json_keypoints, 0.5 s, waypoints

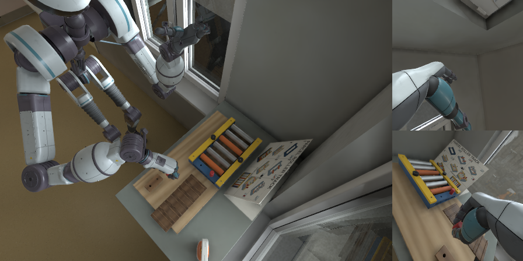R 726 -154 925, 0 -1 -100, 93 36 0, 10, tips 22 42 153, 30 73 154, 6 73 154. L 585 126 1448, 19 -66 73, -78 -55 -30, 119, tips 21 14 152, 30 -130 154, 6 -130 154. Base. Camera 1028 -362 1937, -29 39 -87, 78 62 2
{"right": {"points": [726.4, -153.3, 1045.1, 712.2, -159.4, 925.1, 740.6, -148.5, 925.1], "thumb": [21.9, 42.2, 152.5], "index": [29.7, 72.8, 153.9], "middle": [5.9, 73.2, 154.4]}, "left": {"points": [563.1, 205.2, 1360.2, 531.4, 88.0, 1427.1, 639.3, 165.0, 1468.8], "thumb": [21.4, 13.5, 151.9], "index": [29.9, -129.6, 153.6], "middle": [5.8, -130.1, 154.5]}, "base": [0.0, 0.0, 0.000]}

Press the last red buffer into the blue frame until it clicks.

{"right": {"points": [788.4, -39.8, 1045.1, 780.4, -45.2, 925.1, 797.6, -35.0, 925.1], "thumb": [23.6, 58.6, 147.2], "index": [29.6, 62.1, 150.3], "middle": [6.1, 67.1, 151.9]}, "left": {"points": [563.0, 204.8, 1360.9, 531.2, 87.5, 1427.6, 639.1, 164.3, 1469.5], "thumb": [21.3, 13.5, 151.9], "index": [29.9, -129.5, 153.6], "middle": [5.8, -130.0, 154.5]}, "base": [0.1, -0.2, -0.001]}
